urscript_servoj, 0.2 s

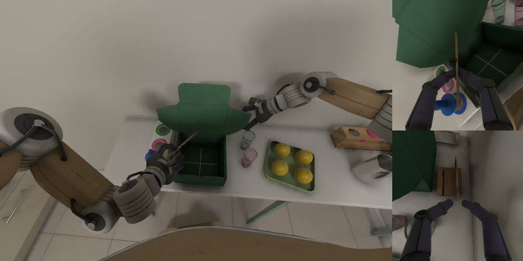R joints 62 40 -77 61 -49 15 117, 511 -248 955, 26 58 -78, 96 -25 14, 16, tips 0 -17 146, 0 16 147. L joints 72 2 -146 116 75 -81 109, 371 16 1016, 75 -35 -56, -65 -55 -52, 0, tips 0 7 146, 0 -7 146. Torso joints 656. Base. Head -8 54. Camera 89 -12 1515, 58 -8 -81, -14 -99 0
servoj([1.0816, 0.7011, -1.3465, 1.0594, -0.8573, 0.2625, 2.0487]) # right
rq_move(223) # right
set_thumb([0.000, -0.017, 0.146]) # right
set_index([0.000, 0.016, 0.147]) # right
servoj([1.2624, 0.0371, -2.5489, 2.0195, 1.3066, -1.4142, 1.8954]) # left
rq_move(255) # left
set_thumb([0.000, 0.007, 0.146]) # left
set_index([0.000, -0.007, 0.146]) # left
set_torso([0.656])
set_base([0.000, 0.000, 0.0000])
set_head([-0.1375, 0.9421])

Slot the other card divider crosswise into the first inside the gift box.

servoj([1.0776, 0.6402, -1.3664, 0.9783, -0.8428, 0.2750, 2.0270]) # right
rq_move(237) # right
set_thumb([0.000, -0.013, 0.145]) # right
set_index([0.000, 0.010, 0.145]) # right
servoj([1.2618, 0.0389, -2.5479, 2.0198, 1.3058, -1.4128, 1.8949]) # left
set_thumb([0.000, -0.006, 0.140]) # left
set_index([0.000, 0.011, 0.137]) # left
